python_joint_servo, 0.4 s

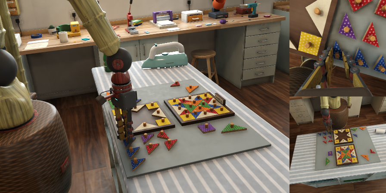R joints -9 2 41 112 -1 25 -36, 431 59 42, 0 -1 -100, 71 -70 0, 24. Torso joints 247. Base. Camera 684 -797 597, -19 89 -42, 98 17 -7
arm.servo_j([-0.149, 0.032, 0.714, 1.960, -0.013, 0.433, -0.631])
arm.gripper.move(0.024)
torso.move(0.247)
base.move(0.000, 0.000, 0.000)

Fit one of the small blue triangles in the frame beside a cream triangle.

arm.gripper.move(0.000)
